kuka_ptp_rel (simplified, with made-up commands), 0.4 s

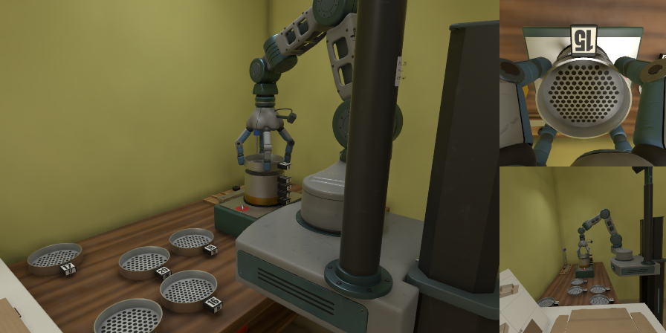R joints 81 -71 12 113 0 55 -55, 426 -223 220, 0 0 -100, 70 71 0, 117, tips 0 -66 157, 67 0 158, 0 70 157, -67 0 158. Torso joints 578. Base. Camera -235 577 478, 65 -72 -26, -74 -67 0

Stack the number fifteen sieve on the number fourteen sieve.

PTP_REL {A1 0.10, A2 -0.09, A3 1.44, A4 1.37, A5 0.01, A6 -2.81, A7 -0.01}
GRIP(102.3)
SET_index({index_x 0.0, index_y 0.0, index_z 1.0})
SET_ring({ring_x 0.0, ring_y 0.0, ring_z 1.0})
